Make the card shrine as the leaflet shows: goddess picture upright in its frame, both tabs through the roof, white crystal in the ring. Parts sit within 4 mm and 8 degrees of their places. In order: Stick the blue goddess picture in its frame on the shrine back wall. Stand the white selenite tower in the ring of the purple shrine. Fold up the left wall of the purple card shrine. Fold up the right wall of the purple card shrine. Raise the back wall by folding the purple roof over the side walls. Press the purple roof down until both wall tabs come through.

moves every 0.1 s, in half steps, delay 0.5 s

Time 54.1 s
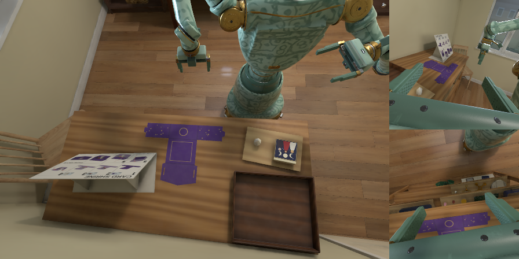C570 R478694387500600500600500497110e471614455 L595665361403507477477500597110e690717392

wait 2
R499500496498500500500
R496502491494498501500
R495504485491496502500
R494504478487496502500 L500498502
R492504470484496501500
R489504461479494502500
R490504455475492503500
R492504447471490503500
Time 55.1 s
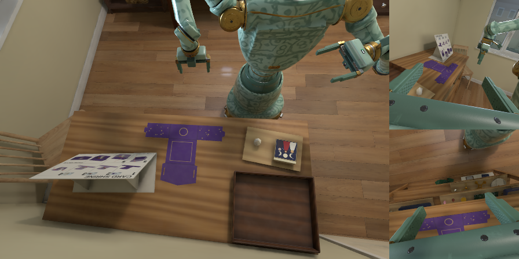C570 R478695384499600495600501499110e470615455 L595665361403507477477500597110e690717392

R495500442467488502500e475528501
R498496435463486501500e473530501
R503490429459484502500e469536500
R509482424455482501500e468542498
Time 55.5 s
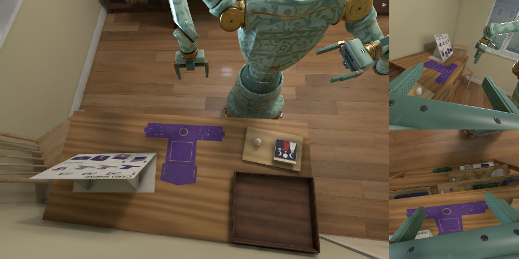C570 R476696376498598479600502504110e466619455 L595665361403507477477500597110e690717392

R517474422453478501500e466546497
R525466421449474498500e466550495
R535458423445472498500e467552494
R544448429441470499500e467556490
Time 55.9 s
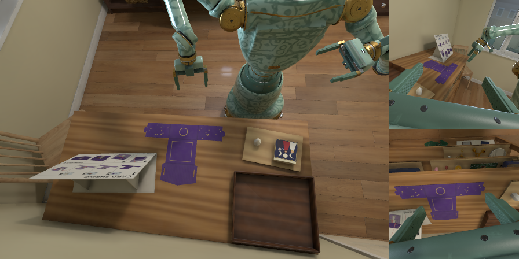C570 R476695361501588453599506514110e459626454 L595665361403507477477500597110e690717392

R555438437441466499500e468558486
R563430449439464498500e470560484
R566426462439462500500e473562483
R573424480438460502500e478562477
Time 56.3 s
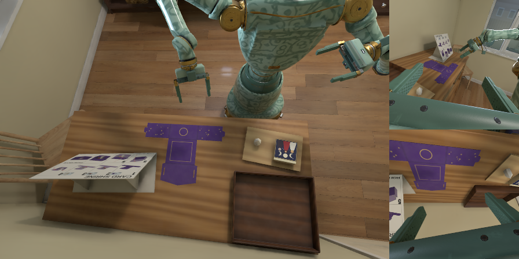C570 R481688346512569428595512528110e452636453 L595665361403507477477500597110e690717392

R576424494438458504500e480562476
R579430511440456507500e483560474
R579436523441456511500e485558471
R582448538442454513500e488556469
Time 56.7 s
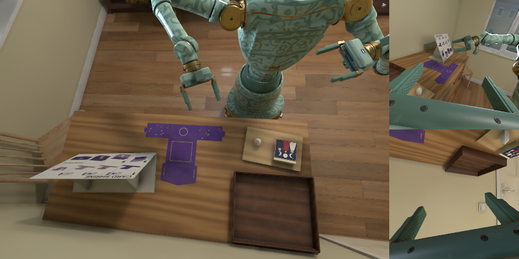C570 R493674335534533412586527544110e446649449 L595665361403507477477500597110e690717392

R584464549444454518500e493552462
R583478557447452520500e493548460
R581494567448452525500
R580512572452452527500
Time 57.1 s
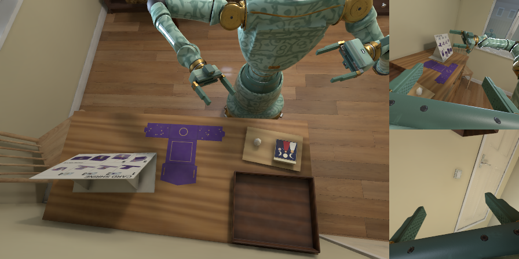C570 R510659336561498421568553550110e442661443 L595665361403507477477500597110e690717392

R575528574453450532500e501542451
R568544570456450536500e506536446
R558558566458454539500
R550572559461456541500
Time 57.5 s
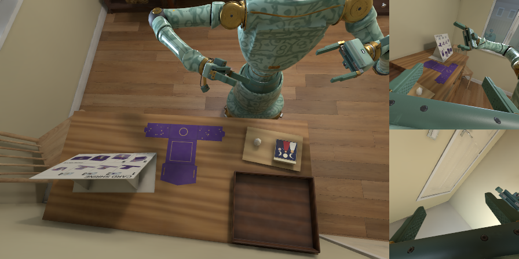C570 R530655350588483455537584540110e441671435 L595665361403507477477500597110e690717392

R540580548463460546500
R528584536464464548500
R517586526466468548500
R510584512468472551500
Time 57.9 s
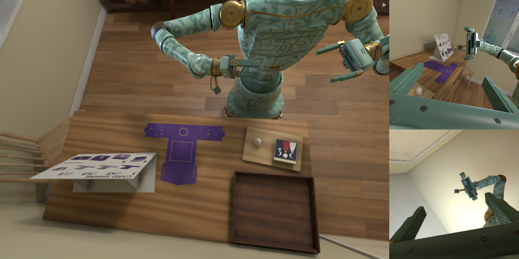C570 R542663363599497488506598520110e442679425 L595665361403507477477500597110e690717392

R502580498470476551500
R494574487470482549500e522506449
R488566479470486547500e523506454
R485558471473490546500e523498456
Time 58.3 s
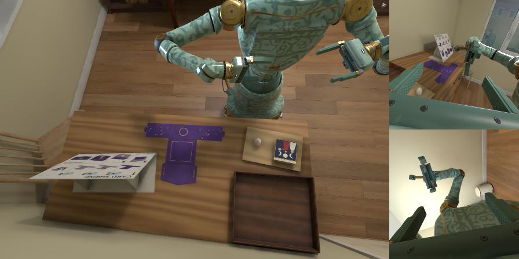C570 R548684372593535512466593487110e446683413 L595665361403507477477500597110e690717392

R484548464473494544500e525494456
R483538460474498542500e524492458
R482528458474500540500e524490462
R482520458477502536500e523490466
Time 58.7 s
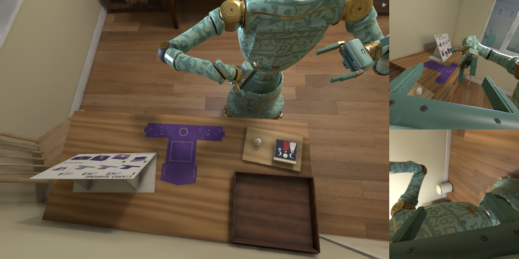C570 R547698369575565513442574465110e450684402 L595665361403507477477500597110e690717392

R483512460478504530500e522490470
R485508460478504528500e520490471
R487502463479506524500e519490475
R490498468482506521500e516490479
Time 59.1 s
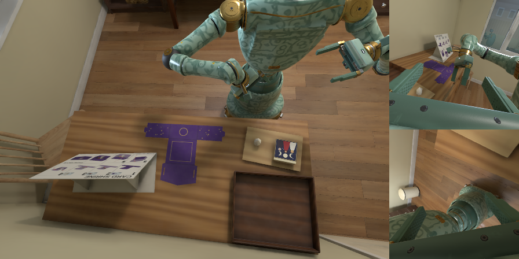C570 R543707360551586500425545452110e456683393 L595665361403507477477500597110e690717392

R491494472484506517500e516490481
R492494476487506516500e516492483
R494494480488504512500e515492487
R495494485490504510500e508494491
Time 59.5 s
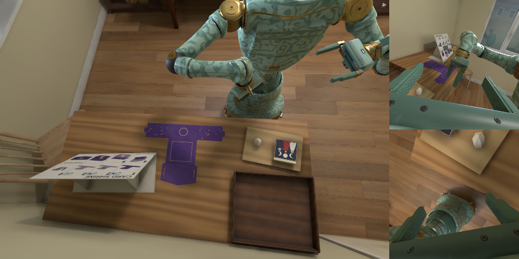C570 R540709351532594485416520450110e460681387 L595665361403507477477500597110e690717392

R498494489493504507500
R499496494495502503500
hold
hold
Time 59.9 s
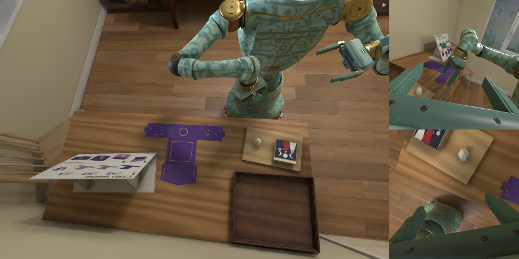C570 R538708345519594473412504452110e463679384 L595665361403507477477500597110e690717392

hold
R500498500
R500498500500500502500 B500498500
B502491501
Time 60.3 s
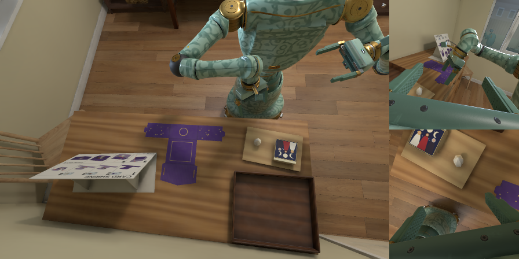C570 R538708344517594470412501453110e464678383 L595665361403507477477500597110e690717392

B505480501
B507469502
B510460503
B512452503
B513445504
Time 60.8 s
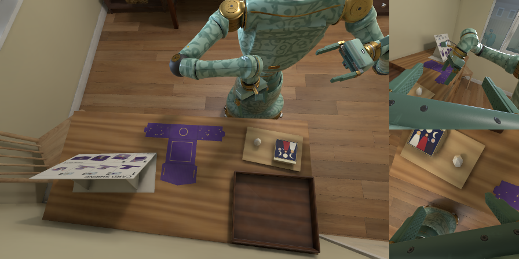C570 R537707344515594470412499453110e463678382 L594665361403507477477500597110e688717392

B514440504
B515437504
B515436504
R500500500 B515437504
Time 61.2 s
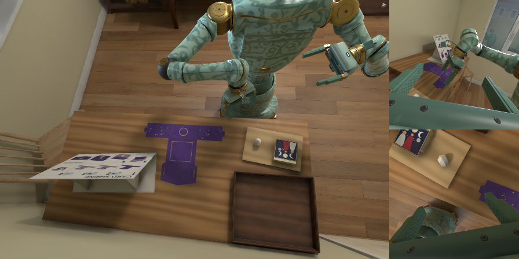C570 R520707340516594470412500452110e446678378 L578665358403507476476500597110e672717389

B514440504
B513446504
B511453503
B509461503
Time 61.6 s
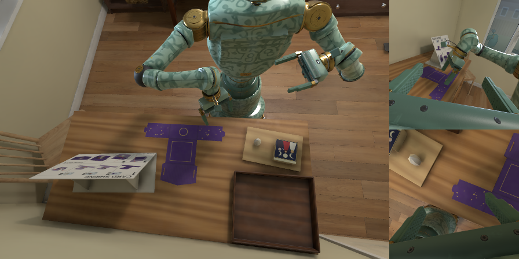C570 R494707333516594470413500451110e420678371 L551665352403507475475500597110e646717385

B507471502
B504483501
B502493500
hold
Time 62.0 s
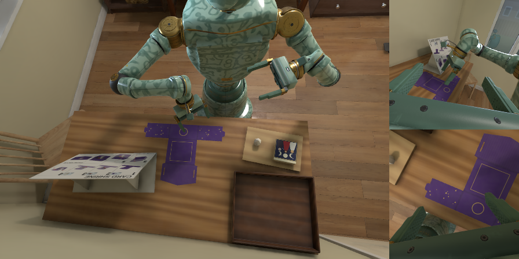C570 R472708328517594470413500450110e397678364 L528665347404507474474500597110e623717381

hold
hold
hold
hold
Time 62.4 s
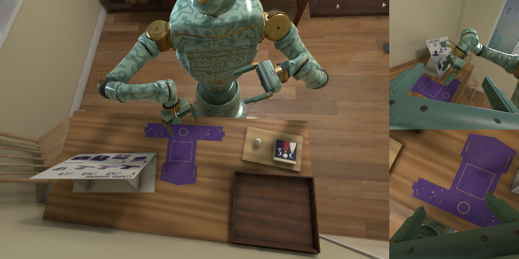C570 R464708325517594471413500450110e389678362 L520665345404507474474500596110e614717379

R504500501500500500460 L502502500498500500460
R518504499500498500460 L513514496495500493460
R539510497500496500460 L529530489491500484460
R574518496500492500480 L553556478483500472462
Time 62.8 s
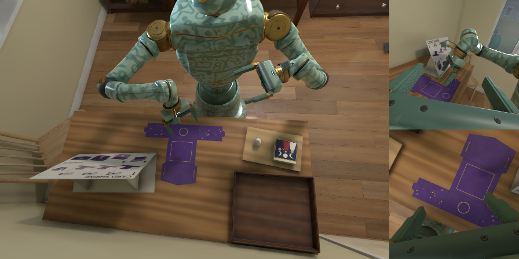C570 R464708325517594470413500450110e389678362 L521665345404507474474500597110e614717379

R603526495500488500500 L573580469475500462500
R620530493500486500500 L586594466468500455500
R628532492498486500500 L591598463466502453500
R630534493498486500500 L593600461467502451500e538466564
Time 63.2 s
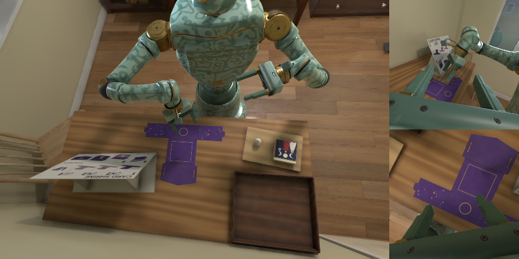C570 R468709325517594471414500449070e392678359 L524669344404512473474505596064e617716382

R630534493498486498500 L593600461467500449500e532468557
R630532493498486498500 L595600459467498449500
R627532494498486500500e613504485 L595598459467500449500
R622530493498486500500e609500495 L591592463469500451500
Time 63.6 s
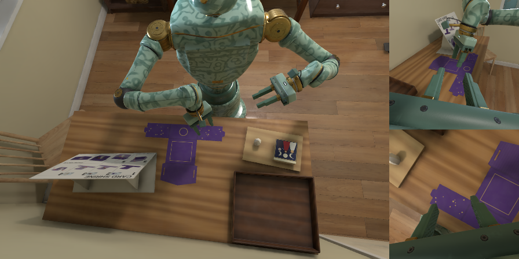C570 R492715323520594473420500441059e413681347 L541688336411534469481533592035e629710398

R611528493498488498500 L584584465470500455500
R585520494498490498500 L565564472478500465500
R554512496498494498500 L542540482486498477500
R525504499 L518518491492498488500
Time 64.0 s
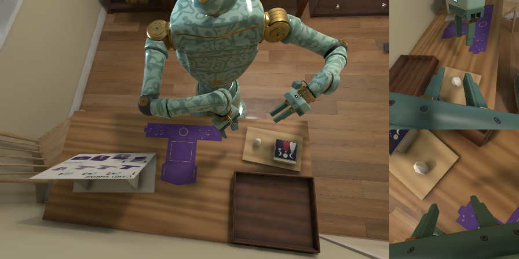C570 R524724321522594475427499432059e438683342 L564712327430557457502561579035e635704410

hold
hold
hold
R500500500
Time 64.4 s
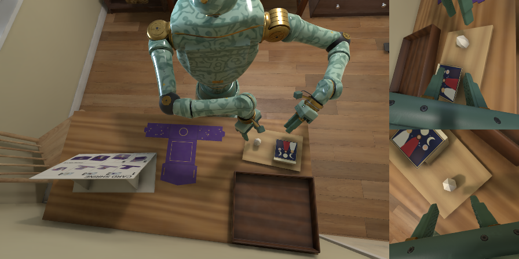C570 R540728320524594477431500428059e455684343 L576724321443564448516570569035e636702415

hold
hold
L498498502
hold
hold
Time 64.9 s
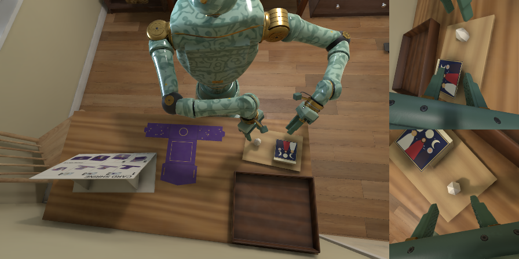C570 R540728319525594476431500428059e456685343 L576725321444564448516571569035e636702415

hold
R503508494 L498510498491500502500
R511518488 L497522495481500504500
R518532483 L492538490466500508500
R520542479e523508507 L489550486457502510500
R516546481 L485544481464500507500
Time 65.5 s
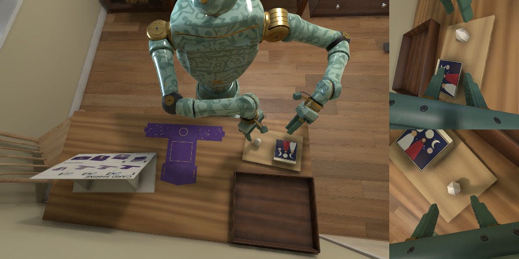C570 R540728319525594476431500428059e456685343 L576725321444564448516571569035e636702415

R513540484 L482530476476498506500
R508530491 L481516474487500504500
R505520497 L483506474
L485500481
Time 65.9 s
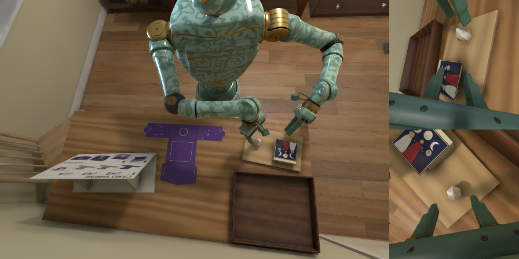C570 R543733316525594477431500428059e460687344 L575731320441551437513583555035e629716423

R500502500 L490500488
hold
hold
R500498500 L500498500
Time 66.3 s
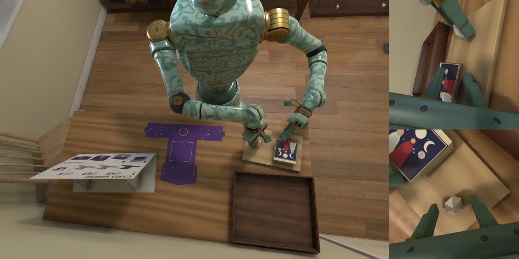C570 R546741313525594477431500428059e463690345 L571737314439538430510591541035e623724421

hold
R500498500500498500466 L500498500500500500464
hold
R500498502500500500500 L502498502
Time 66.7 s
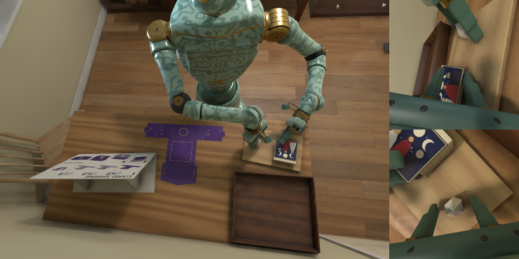C570 R546742313525594476431500428059e463690346 L570737312439538430510591541035e623724419

hold
R500496500500500500497
R500484500 L502498502504498499500
R498468502 L502496502513498496500e508490489
R494450501 L500494500530500494500
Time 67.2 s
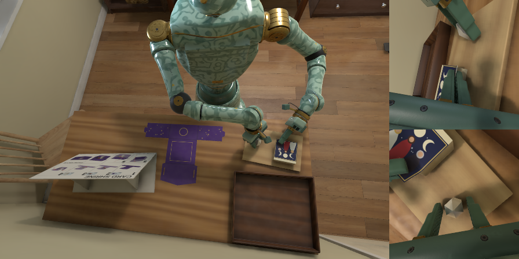C570 R546742313525594477432500427027e463690346 L570737312439538430510591541000e623724419

R484440501498498498500 L498492498545502490500
R454450505497494493500 L498492498554500486500
R421468507496490491500 L498490498556500486500
R405480508496486489500 L498490498554500486500
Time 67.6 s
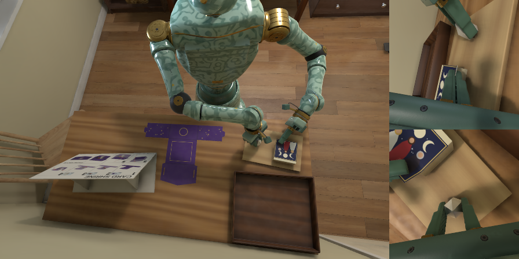C570 R546740313525594477432500427027e463688345 L570737312440540431510589543000e624723417

R400486511496484487500 L499488496554500486500
R398488513496486487500 L497488493554500486500
R396488512496486487500 L497488493553500488500
R396488512496484487500 L497486495547502497500
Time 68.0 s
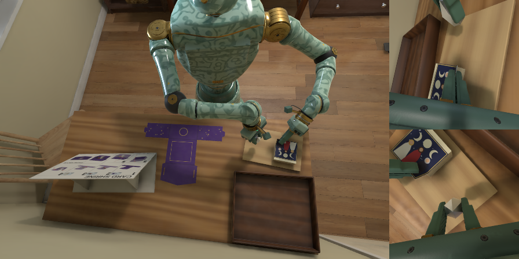C570 R536728314530592475435501424027e450684342 L570736311445570454518563575000e629711401

R396486512494484487500 L499484496537502509500
R396486512494486487500 L501484496525502529500
R396488512496486487500 L505482497514502545500e490518498
R396488512496484489500 L511478496506500534500
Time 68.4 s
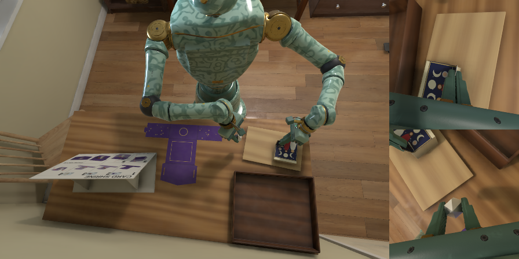C570 R517726316540588475442503418027e422687345 L570735310453586483522530593000e625703381

R394488512494484489500 L515474497498498512500
R394488512494486487500 L521472496489498494500
R394486512494486487500 L525476497485498481500
R396486512494486487500 L523478496488498479500
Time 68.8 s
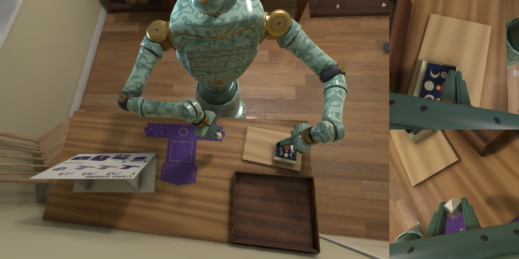C570 R492722319552582477453505412027e397690357 L571731309438578507522508597000e621701374

R394488512494486487500 L519480498491498484500
R394488512494484487500 L510488500496500491500
R394488512496484487500 L502496500499500496500
R394488512496486487500
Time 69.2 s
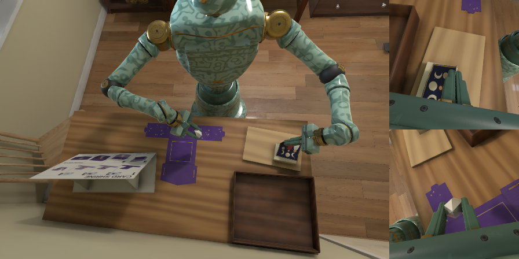C570 R469719322562576479464504407027e379689376 L575726308438579502521513597000e623699375

R393486514494486487500
R393486514494486487500
R398488513494486487500
R417490510496488489500
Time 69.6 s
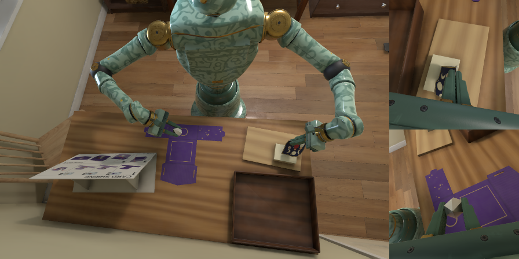C570 R447716324571568484475503403027e369684393 L578723308445583499521515597000e624696376

R441492509497490493500
R471496504
R489500502
hold
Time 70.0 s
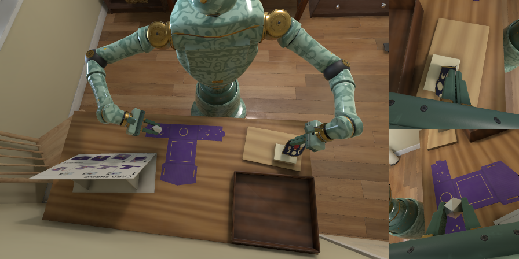C570 R427713327578561488484501401027e366680404 L577723308445583499521515597000e624696376

hold
hold
hold
L500486502496500499500
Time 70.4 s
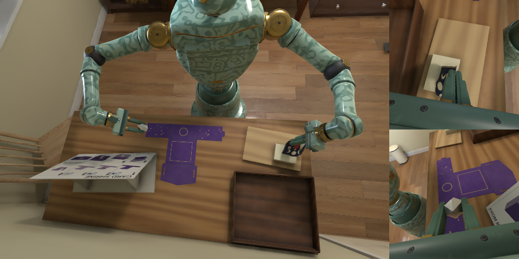C570 R416712328581557491490500401027e366679404 L577723308445583499521515597000e624696376

L497470504490500500500
L489452506473500501500
L472444509461500503500
L435460508467500502500e500524512
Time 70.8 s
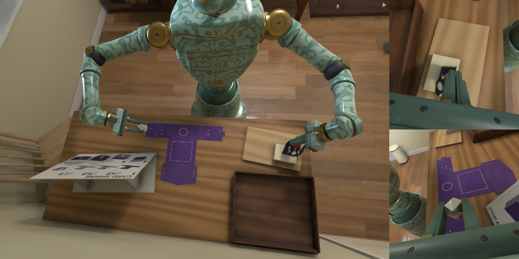C570 R416712328581558492490500401027e366679404 L577723308445583499521515597000e624696376

L399482505480498500500e475534481
L378496501490496500500e457534459
L369502501496496501500e445530447
L367504501498496502500e434528440
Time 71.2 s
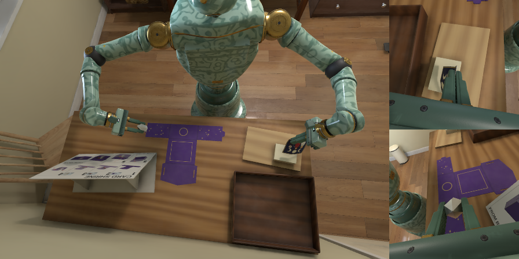C570 R416712328581558492490500401027e366679404 L574714308445582484521533592000e627696380

L367506501498496502500e426524441
R500498500 L367506501498496502500e420518442
L367506503498496500500e413514442
L367506503498494500500e407510445
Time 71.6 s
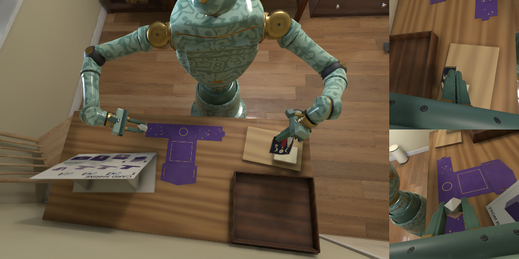C570 R416712328581558492490500401027e366679404 L553712309445580475519541589000e619703373

L367506501498494502500e410498450
L367506501496496501500e418472451
L369506501496496499500e420454452
L371506502498494500500e413452457
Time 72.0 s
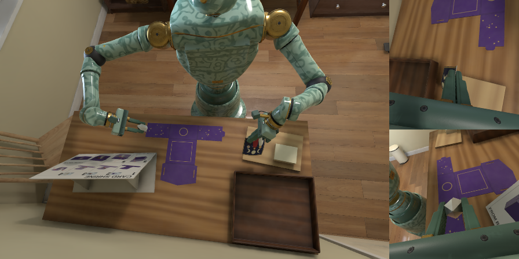C570 R416712328581558492490500401027e366679404 L525714309445579472516543589000e602707360

L370506499498494502500e405454465
L370506499496496501500e399446472
L374506500496496501500e395452484
L390516501e403466495
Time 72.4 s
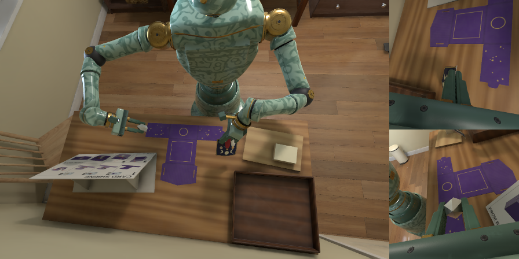C570 R416712328581558492490500401027e366679404 L492715309446578468513545589000e583702349

L414530504498496500500e424478504
L448546504e454498505
L474560507e478522508
L486570508e490536510
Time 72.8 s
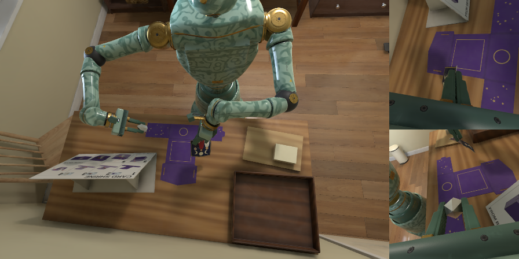C570 R416712328581558492490500401027e366679404 L463716309447577465509546588000e561691343

L488568508e490530510
L491554506e493514505
L493538505e495508503
L497520504
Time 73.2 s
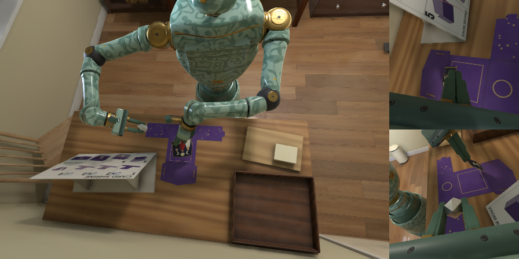C570 R416712328581558492490500401027e366679404 L450726311448577464508546588000e549691344

hold
hold
hold
hold
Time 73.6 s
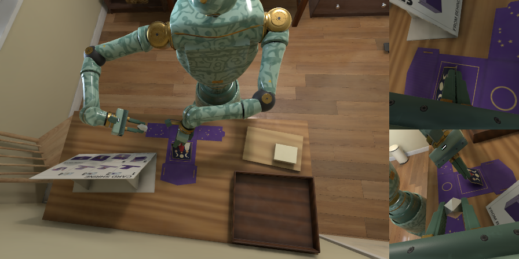C570 R416712328581558492490500401027e366679404 L447737312448577464508546588000e547695345

hold
hold
L502500500
hold
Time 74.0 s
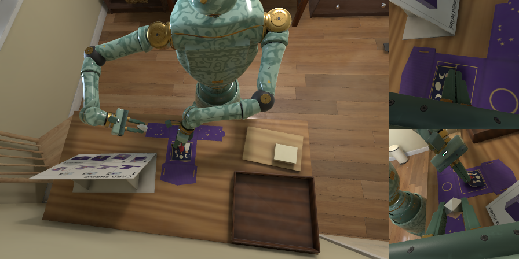C570 R416712328581558492490500401027e366679404 L447739312448577464508546588000e547695346

hold
hold
L500504500
L500512500
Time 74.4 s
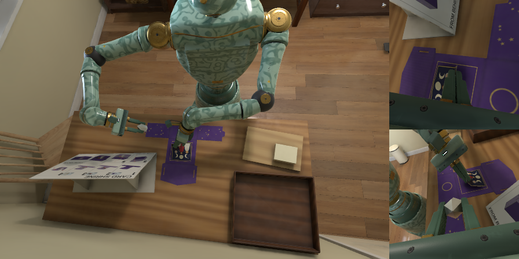C570 R416712328581558492490500401027e366679404 L447739312448577464508546588000e547695346

L499516504498502500500
L498516508
L497516507
L497514507
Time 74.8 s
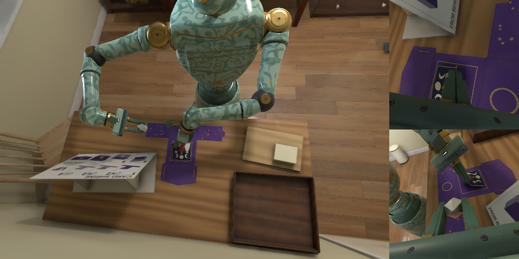C570 R416712328581558492490500401027e366679404 L447739312448577464508546588000e547696346

L499512504
L500508502
hold
hold
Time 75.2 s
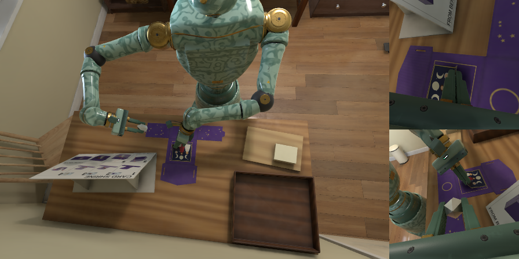C570 R416712328581558492490500401027e366679404 L447743313448577464509547588000e546698346

R504512503503506507500 L500502500502500500513
R507528507507516518500 L502500500
R510546512511526529500 L500496500
R513558517513532537500
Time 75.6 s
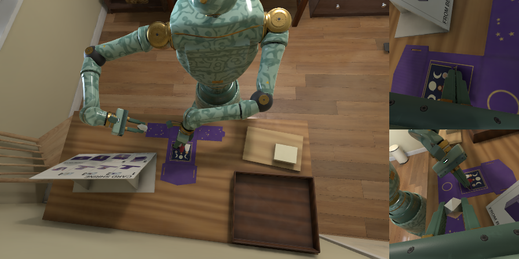C570 R416712328581558492490500401027e366679404 L447745314448577464509547588000e546699347

R515566519514534541500 L500496502
R514566521516536544500
R512562521516536542500
R513558519513532537500
